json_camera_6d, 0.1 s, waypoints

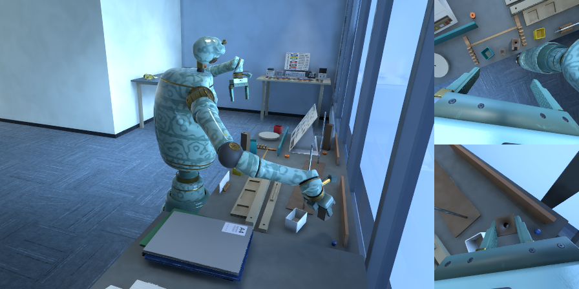R 425 261 1160, 49 63 60, 56 29 -77, 35. L 141 -286 1820, 9 98 20, -80 19 -57, 110. Base. Camera 744, 2 -94 -35
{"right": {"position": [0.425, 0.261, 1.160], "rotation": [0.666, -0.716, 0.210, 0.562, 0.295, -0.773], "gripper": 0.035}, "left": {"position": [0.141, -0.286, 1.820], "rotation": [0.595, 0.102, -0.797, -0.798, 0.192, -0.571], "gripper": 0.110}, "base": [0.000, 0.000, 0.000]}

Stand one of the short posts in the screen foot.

{"right": {"position": [0.425, 0.186, 1.144], "rotation": [0.671, -0.712, 0.209, 0.557, 0.298, -0.775], "gripper": 0.001}, "left": {"position": [0.141, -0.286, 1.819], "rotation": [0.595, 0.102, -0.797, -0.798, 0.193, -0.571], "gripper": 0.110}, "base": [0.000, 0.000, 0.000]}
